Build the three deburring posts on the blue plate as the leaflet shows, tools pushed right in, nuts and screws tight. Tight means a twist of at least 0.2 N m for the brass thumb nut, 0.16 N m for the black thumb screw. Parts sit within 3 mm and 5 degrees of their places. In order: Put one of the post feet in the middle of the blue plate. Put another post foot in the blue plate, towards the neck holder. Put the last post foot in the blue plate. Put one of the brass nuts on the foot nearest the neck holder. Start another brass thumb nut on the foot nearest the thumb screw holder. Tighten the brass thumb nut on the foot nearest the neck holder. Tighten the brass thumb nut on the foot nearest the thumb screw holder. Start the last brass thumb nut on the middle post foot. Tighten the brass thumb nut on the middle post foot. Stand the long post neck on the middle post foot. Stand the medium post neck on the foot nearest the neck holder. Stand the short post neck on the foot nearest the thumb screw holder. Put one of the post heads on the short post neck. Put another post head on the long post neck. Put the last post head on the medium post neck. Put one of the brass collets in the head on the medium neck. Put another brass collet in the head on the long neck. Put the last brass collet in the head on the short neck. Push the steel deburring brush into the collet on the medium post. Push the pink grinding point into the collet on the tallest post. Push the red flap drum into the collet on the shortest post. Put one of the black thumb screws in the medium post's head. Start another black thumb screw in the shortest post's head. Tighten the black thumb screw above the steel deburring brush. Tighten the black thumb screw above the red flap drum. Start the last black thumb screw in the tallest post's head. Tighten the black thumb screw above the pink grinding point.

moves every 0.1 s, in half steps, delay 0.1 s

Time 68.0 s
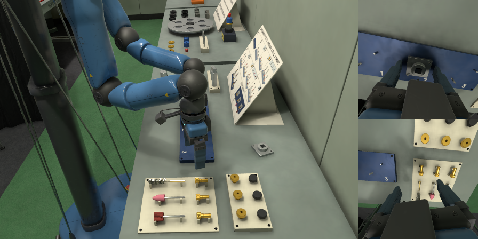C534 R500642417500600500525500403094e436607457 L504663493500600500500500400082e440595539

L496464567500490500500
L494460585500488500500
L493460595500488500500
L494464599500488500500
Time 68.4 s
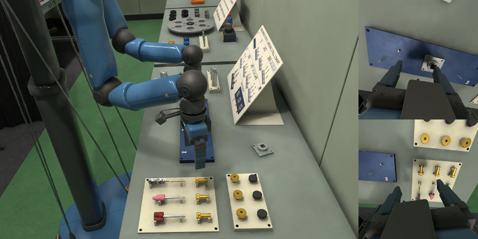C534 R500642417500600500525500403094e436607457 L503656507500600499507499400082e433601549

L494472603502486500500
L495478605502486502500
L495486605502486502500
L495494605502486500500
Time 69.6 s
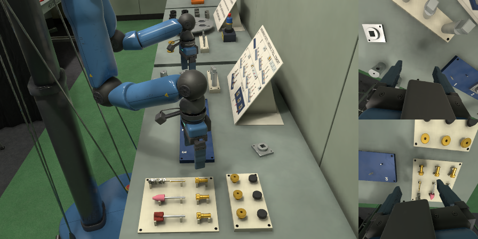C534 R500642417500600500525500403094e436607457 L500650577500600499539500408082e422605568

L495524605502486500500
L494528603502486500500
L496532597502488500500
L496534585500490500500
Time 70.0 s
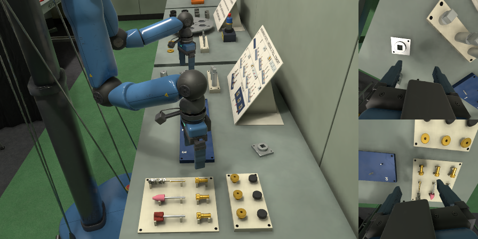C534 R500642417500600500525500403094e436607457 L498657602500600500549500413082e424604573

L497534561500492500500
L498530536502494500500
L500520516
L500512504
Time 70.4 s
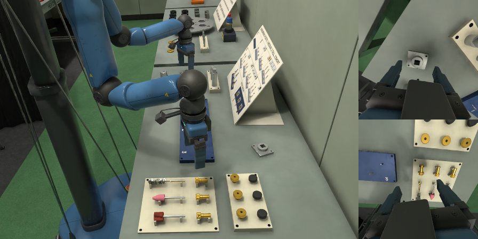C534 R500642417500600500525500403094e436607457 L498663611500600500553500415082e426604577

L500506500
L502504500
hold
L500500500
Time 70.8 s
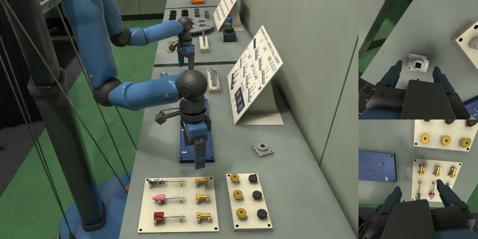C534 R500642417500600500525500403094e436607457 L498665612500600500553500415082e426603577

hold
hold
L500512500
L500526500500502500500
L502530500
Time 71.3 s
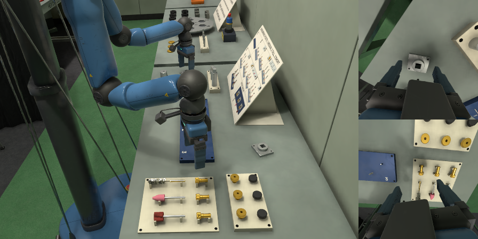C534 R500642417500600500525500403094e436607457 L498667611500600500553500415082e426603577

L502526502
L500516502
hold
hold
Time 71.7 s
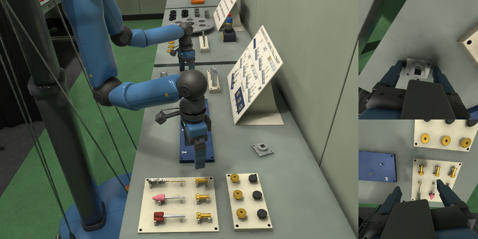C534 R500642417500600500525500403094e436607457 L498671612500600500552500415082e427603577

hold
L500500500500500500460
L500500500500500500460
L500500500500500500460
hold
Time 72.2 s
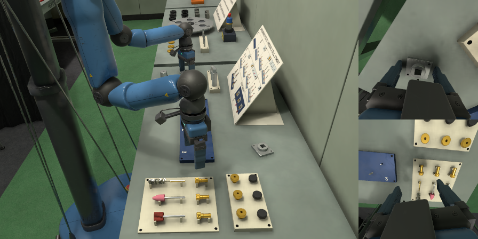C534 R500642417500600500525500403094e436607457 L498671612500600500552500415073e427603577

L500500500500500500460
L500498500500500500460
L500498500500500500490
L500498500500500500490
L500492496500502500490
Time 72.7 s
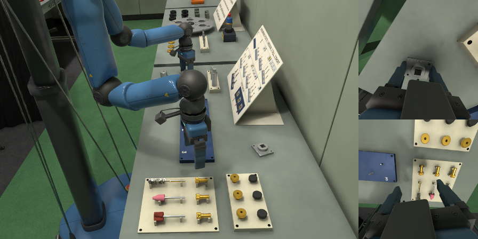C534 R500642417500600500525500403094e436607457 L498671612500600500552500415060e427603577

L501478492
L501466476500504500500
L504458449500508500500
L505456427500514500500
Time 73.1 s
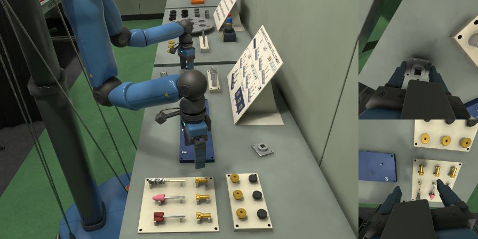C534 R500642417500600500525500403094e436607457 L499665606500600500549500413060e425604575

L505460411500516500500
L506470403498516500500
L508476400498518500500
L508484400498520500500
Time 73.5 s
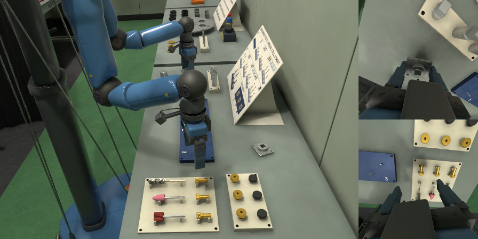C534 R500642417500600500525500403094e436607457 L500657585500600500537500407060e422605569

L508492400498518500500
L508496398500518500500
L508498396500518500500
L508498396498518500500
